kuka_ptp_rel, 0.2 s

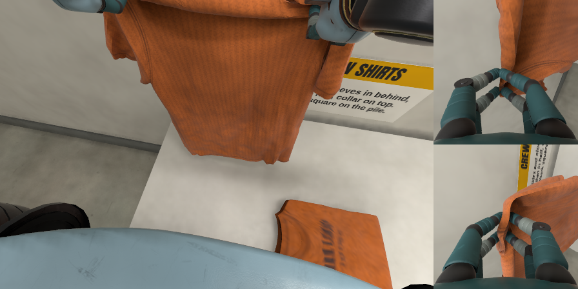R joints 112 39 -78 130 59 -98 -94, 473 -86 1455, 87 0 -50, -50 -1 -87, 0, tips 19 -7 132, 19 9 131, -19 3 130, -19 -14 131. L joints 95 80 -59 139 66 -82 58, 473 261 1454, 86 1 -50, -50 1 -86, 0, tips 19 -5 128, 19 -15 129, -19 -16 130, -19 -1 129. Torso joints 931. Base. Head 12 60. Camera 118 15 1614, 48 10 -87, 20 -98 0

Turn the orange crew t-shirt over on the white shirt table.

R: PTP_REL {A1 0.79, A2 -0.17, A3 0.11, A4 -0.32, A5 -1.66, A6 0.06, A7 -0.63}
R: GRIP(0.0)
L: PTP_REL {A1 0.15, A2 -0.05, A3 0.85, A4 -0.27, A5 -1.27, A6 0.93, A7 0.11}
